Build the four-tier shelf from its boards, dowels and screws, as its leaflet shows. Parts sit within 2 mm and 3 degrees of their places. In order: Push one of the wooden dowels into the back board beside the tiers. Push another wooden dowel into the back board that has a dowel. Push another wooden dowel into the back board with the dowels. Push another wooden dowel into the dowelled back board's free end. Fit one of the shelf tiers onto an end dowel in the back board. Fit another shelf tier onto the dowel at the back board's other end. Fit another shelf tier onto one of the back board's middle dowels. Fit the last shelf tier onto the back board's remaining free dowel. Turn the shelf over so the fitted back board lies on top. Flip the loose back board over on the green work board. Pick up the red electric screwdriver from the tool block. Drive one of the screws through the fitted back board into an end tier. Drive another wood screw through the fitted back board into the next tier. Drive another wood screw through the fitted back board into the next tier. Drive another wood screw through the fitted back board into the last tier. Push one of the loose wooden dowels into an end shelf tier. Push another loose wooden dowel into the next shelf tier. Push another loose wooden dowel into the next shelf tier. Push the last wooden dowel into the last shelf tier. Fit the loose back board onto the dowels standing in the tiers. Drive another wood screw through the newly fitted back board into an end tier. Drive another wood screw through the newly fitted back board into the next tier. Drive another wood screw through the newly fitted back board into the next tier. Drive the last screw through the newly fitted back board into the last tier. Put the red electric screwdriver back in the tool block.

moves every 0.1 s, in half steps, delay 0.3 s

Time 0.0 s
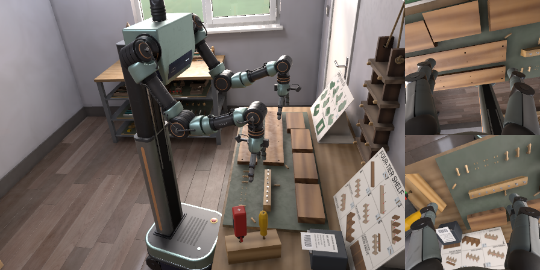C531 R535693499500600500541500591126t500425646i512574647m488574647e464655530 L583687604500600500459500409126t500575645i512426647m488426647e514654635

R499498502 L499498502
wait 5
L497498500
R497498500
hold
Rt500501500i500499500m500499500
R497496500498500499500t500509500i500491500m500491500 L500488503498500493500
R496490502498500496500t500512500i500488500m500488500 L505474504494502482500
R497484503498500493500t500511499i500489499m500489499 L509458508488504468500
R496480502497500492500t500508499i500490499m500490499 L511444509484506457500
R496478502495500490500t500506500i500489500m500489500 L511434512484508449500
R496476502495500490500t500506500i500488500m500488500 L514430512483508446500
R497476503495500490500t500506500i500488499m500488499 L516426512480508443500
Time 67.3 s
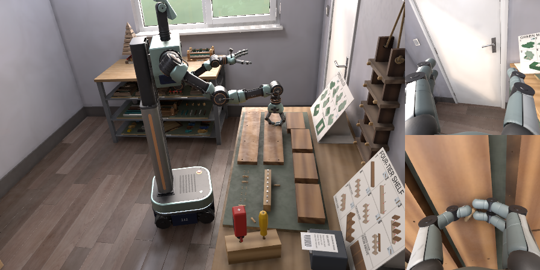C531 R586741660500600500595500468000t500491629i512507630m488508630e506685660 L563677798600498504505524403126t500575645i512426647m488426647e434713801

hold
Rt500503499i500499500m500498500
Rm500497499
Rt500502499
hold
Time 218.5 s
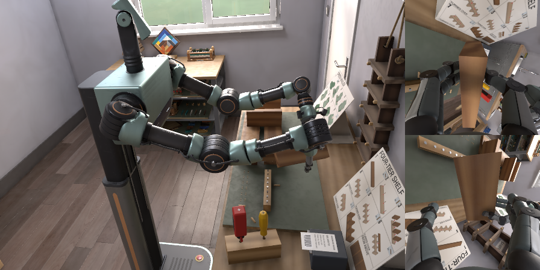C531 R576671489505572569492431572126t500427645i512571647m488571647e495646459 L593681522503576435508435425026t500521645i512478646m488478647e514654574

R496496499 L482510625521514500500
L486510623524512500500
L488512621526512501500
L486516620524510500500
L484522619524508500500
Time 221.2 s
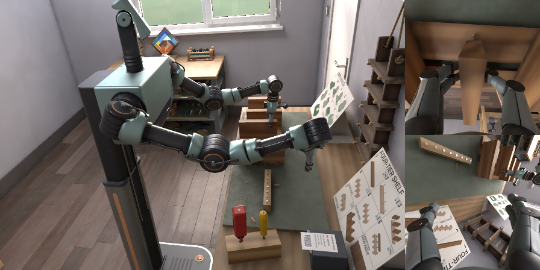C531 R576670488505572569492431572126t500427645i512571647m488571647e495645458 L570716618491600501483500401026t500522645i512478646m488478647e496667614

hold
Lt500467484i500527489m500530486
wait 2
L505496497502500501500
L515496495503500503500
L522498493503500503500
L523498491503500503500
L519500493503500503500
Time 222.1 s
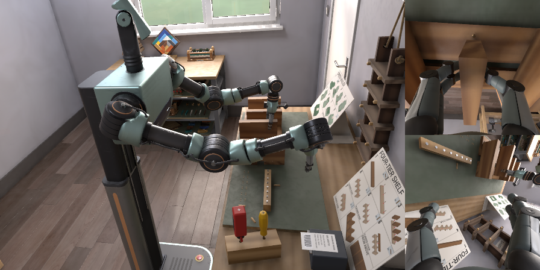C531 R575670488505572569492431572126t500427645i512571647m488571647e495645458 L571716618491600502483500401026t500522645i512478646m488478647e497666612

L515500495
L510500495
L505498497
L501498498
L498500499
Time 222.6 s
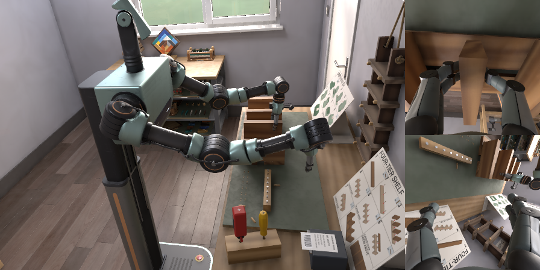C531 R576670488505572569492431572126t500427645i512571647m488571647e495645458 L577717617489599503483502401026t500522645i512478646m488478647e503663607

L497502497
L494502498
L496500499
L496500499
L497500497
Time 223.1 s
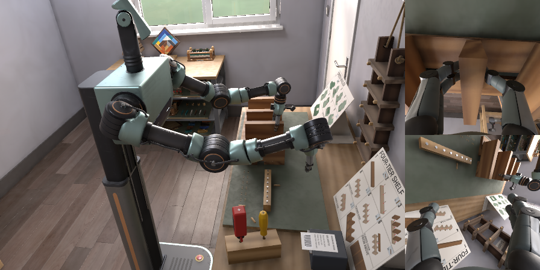C531 R576670488505572569492431572126t500427645i512571647m488571647e495645458 L578719617489599504483502401026t500522645i512478646m488478647e504662606

L496502499
hold
hold
L498500499
hold
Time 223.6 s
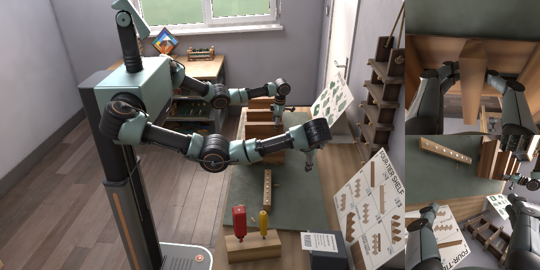C531 R575670488505572569492431572126t500427645i512571647m488571647e495645458 L577720616489599504483502402026t500522645i512478646m488478647e504662606

hold
hold
hold
L496500499
L496502499
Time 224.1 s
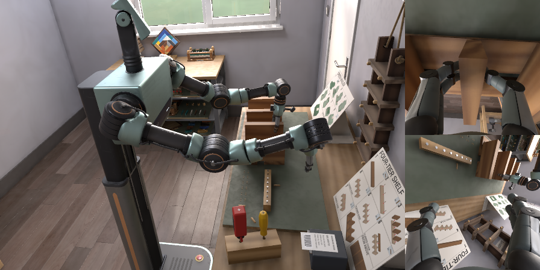C531 R575670488505572569492431572126t500427645i512571647m488571647e495645458 L577720616489599504483502401026t500522645i512478646m488478647e504662606

L496506499
L496510499
L496514499
L496520499
L496522499
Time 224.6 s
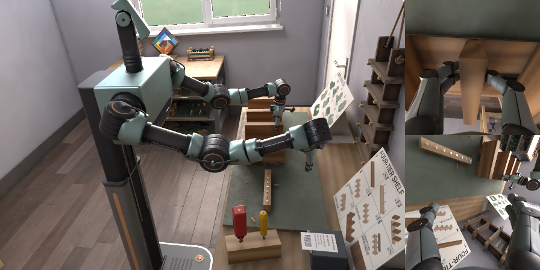C531 R575670488505572569492431572126t500427645i512571647m488571647e495645458 L577720616489599504483502401026t500522645i512478646m488478647e504662606

L496526499
L496530499
L496532499t500466482m500528488
L496536499
L494538500
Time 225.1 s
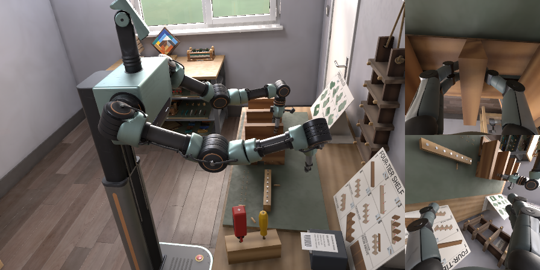C531 R575670488505572569492431572126t500427645i512571647m488571647e495645458 L577722616490599504483502401026t500522645i512478646m488479647e504662606

L494538500
hold
L496528502
L496520502
L496518502
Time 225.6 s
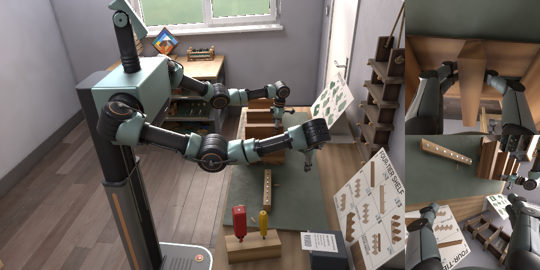C531 R574670487505572569492431572126t500427645i512571647m488571647e495645458 L577723616490599504483503401026t500520644i512477646m488478646e505662605

hold
hold
Rt500502501 Lt500469484i500526490m500527489
Rt500510501i500491500m500492500 L496516502t500484494i500513496m500514496
Rt500512500i500489500m500489500 Lt500501500i500500501m500500501
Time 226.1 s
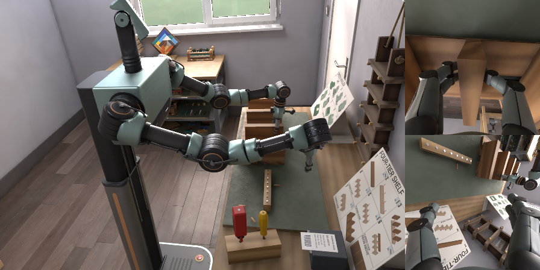C531 R575670488505572569492431572126t500427645i512571647m488571647e495645458 L577723616489599504483502402026t500521644i512477646m488478646e505662605

Rt500510499i500490499m500490499 Lt500501500i500499500m500499500
Rt500507499i500490499m500490499 L494512500t500502500i500498500m500497500
Rt500505500i500489500m500490500 L494498500t500503500i500497500m500497500
Rt500505500i500488500m500488500 L494490500t500509501i500491500m500491500
Rt500506500i500489500m500488500 L496478499501500498500t500519501i500483500m500484500
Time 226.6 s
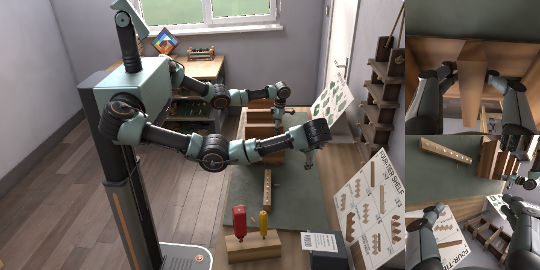C531 R576670488505572569492431572102t500440645i512559647m488559647e495645458 L578725616489599504483502401030t500523644i512476646m488476647e504662605

Rt500507500i500495500m500496500 L498464496t500517501m500485500
Rt500508500i500496500m500496500 L498442496i500490500
Ri500499500m500499500 L500426497
Rt500505500i500491499m500491499 L498424499
Rt500500499i500499500m500498500 L496432499
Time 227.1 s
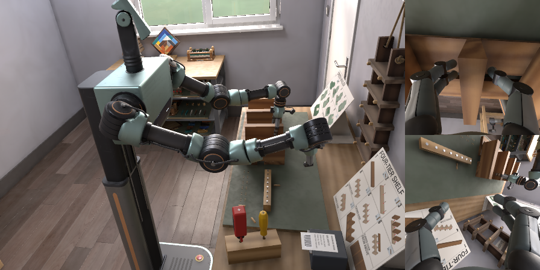C531 R575670488505572569492431572079t500449646i512545647m488546647e495645458 L577720616489599504483502402064t500541646i512460646m488460647e504662606

Rt500499500i500499500m500499500 L496446499
Rt500502500i500503500m500502500 L497462497m500499500
Ri500502500 L498478499
Rm500501500
hold
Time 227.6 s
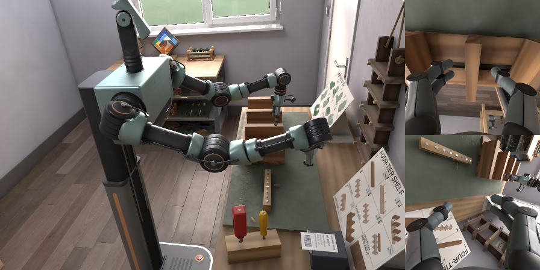C531 R575670488505572569492431572072t500453645i512541646m488542647e495645458 L577704616489599504483502402069t500543646i512458646m488458647e505660608

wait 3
L497500497
hold
hold
L496498499
hold
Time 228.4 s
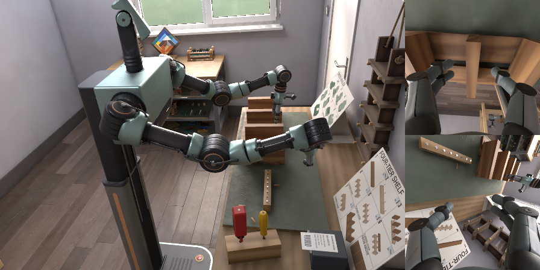C531 R575670488505572569492431572070t500456645i512543646m488542646e495645458 L578702616489599504483502402069t500544646i512458646m488457647e506659608

hold
B500504500
B499511500
B498519500
B496527500
L496500507500500500500 B496535500
L498500506 B495542500
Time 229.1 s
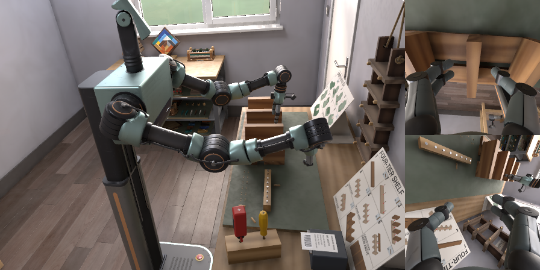C531 R576670490505572569492431572070t500456645i512543646m488542647e496645462 L578702618489599505483503402069t500544646i512458646m488457647e506660612

B494549500
B493554500
B493559500
B493564500
B492569500
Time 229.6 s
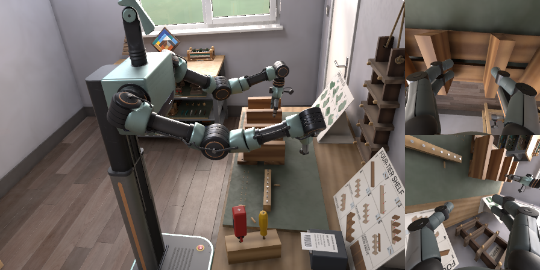C531 R577670511505572569492431572070t500456645i512543646m488542647e497645484 L579702639489599505483503402069t500544646i512458646m488457647e507660634

B492572500
B491573500
B491575500
B491575500
B491574500
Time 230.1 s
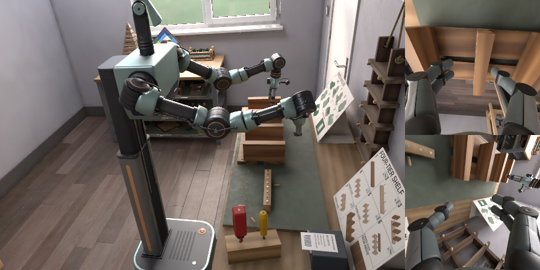C531 R580670546505572569492431572070t500456645i512543646m488542647e500645520 L582703674489599505483503402069t500544646i512458646m488457647e510660670

B492572500
B492570501
B492567500
B492563500
B493559500
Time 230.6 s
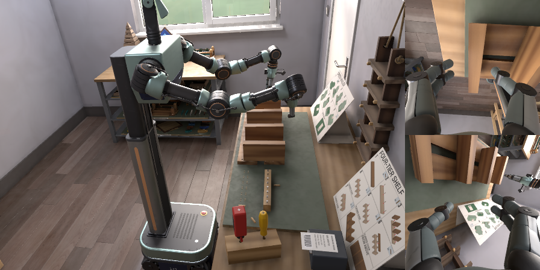C531 R583670585505572569492431572070t500456645i512543646m488542647e503645558 L585703713489599505483503402069t500544646i512458646m488457647e513660708

B494552500
B495547500
B495539500
B496532500
B497525500
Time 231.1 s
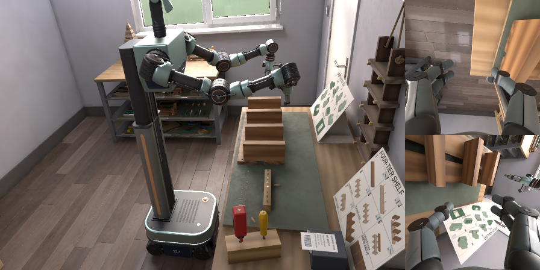C531 R585670616505572569492431572070t500456645i512543646m488542647e505645587 L587703744489599504483502402069t500544646i512458646m488457647e516660737

B498517500
B499508500
hold
hold
hold
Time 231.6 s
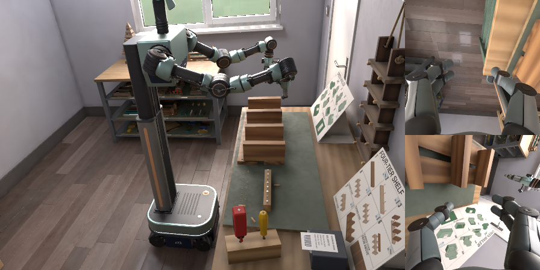C531 R586670630505572569492431572070t500456645i512543646m488542647e506645599 L588703758489599504483502402069t500544646i512458646m488457647e516660749

hold
hold
R496500502 L496500502
R496510499e503506497 L497510497e504508495
R495526496e503522497 L498524496e504524495
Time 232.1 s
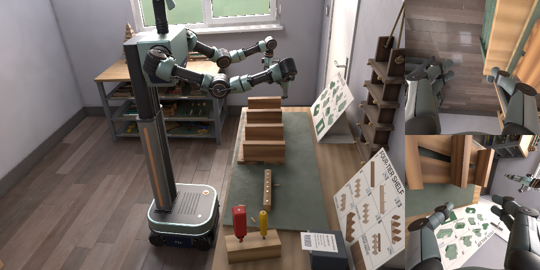C531 R586670629505572569492431572070t500456645i512543646m488542647e506645599 L588702757489599505483503402069t500544646i512458646m488457647e516660749

R495538496e504534498 L498536496e504538495
R497538497e504534498 L497536497e505538497
R497526500e504524498 L496526499e503528497
hold
hold
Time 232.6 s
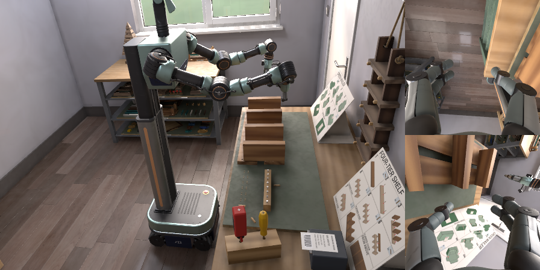C531 R586676629505572569492431572070t500456645i512543646m488542647e506652599 L589709757489599505483503402069t500544646i512458646m488457647e516667749

R494496498
hold
R497500497
R497500497502504501500 L498498496
R494502489502514507500 L498498487500500497500
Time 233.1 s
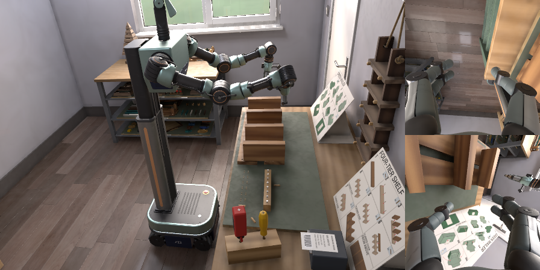C531 R586679629505572569492431572070t500456645i512543646m488542647e506654599 L588711757489599505483503402069t500544646i512458646m488457647e516668749

R489506482502526513500 L494496476500500494500
R484510473504538520500 L492494467498500490500
R481512467506548524500 L492492461496500489500
R478514465507556525500 L490492457498502487500
R475514465507558525500 L488494455499502489500
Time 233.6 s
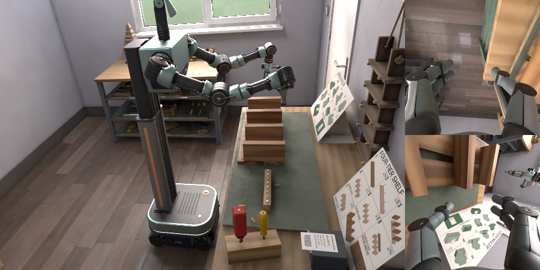C531 R586680627509572569506430572070t500456645i512543646m488542647e503660598 L588711754491600504483503402069t500544646i512458646m488457647e514671748

R475514465509558526500 L490494454498500490500
R476514463509558526500 L490492454496500489500
R476516463509560526500 L490492454496500489500
R476514463509560523500 L490492457498500490500
R475512465509560523500 L490492454498500490500
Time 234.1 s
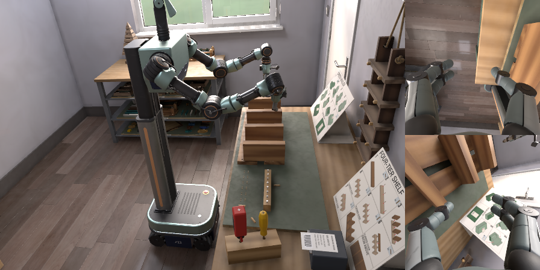C531 R581684618527571565554433551070t500456645i512543646m488542647e492675594 L586710743501600502483502402069t500544646i512458646m488457647e509677746

R476512463509558523500 L488490455498500490500
R478514465509558523500 L488490455498500490500
R478514465509560523500 L490490457498500490500
R476514463509562523500 L490490454498500490500
R476514463509562523500 L491488455498500490500
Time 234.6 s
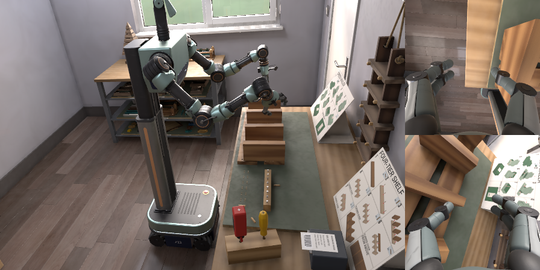C531 R575688608543574552583446509070t500456645i512543646m488542647e481684592 L584708731511599500483502402069t500544646i512458646m488457647e505682741

R475514465509560523500 L488488455498500490500
R476512466509560523500 L488488455497500492500
R478514465510560522500 L490488457497500492500
R478512465510560522500 L491488458497500492500
R476514463510560522500 L490488457497500492500
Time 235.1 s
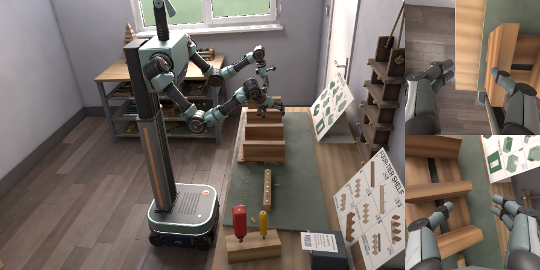C531 R570692599550581532584465459070t500456645i512543646m488542647e475688592 L582706720519598498483502402069t500544646i512458646m488457647e502687734

R478512465509560521500 L488490455498500493500
R478514465509560521500 L490498460500500494500
R479514463509562521500 L490508465
R479514463510560519500 L494518482499500502500
R479514463509562521500 L497524495499500504500
